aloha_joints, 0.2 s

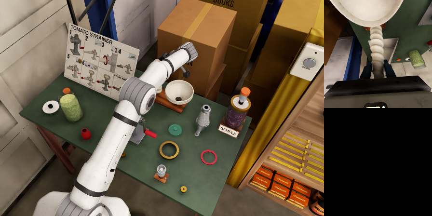R joints 25 53 58 42 75 -105, 754 -166 200, 26 60 -76, -92 40 0, 34. Torso joints 489. Camera -137 -260 1111, 59 4 -81, 9 -100 2
[0.439, 0.932, 1.008, 0.741, 1.314, -1.837, 0.31, 0.489]

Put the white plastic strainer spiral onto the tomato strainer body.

[0.379, 0.832, 1.124, 0.635, 1.265, -1.759, 0.17, 0.489]
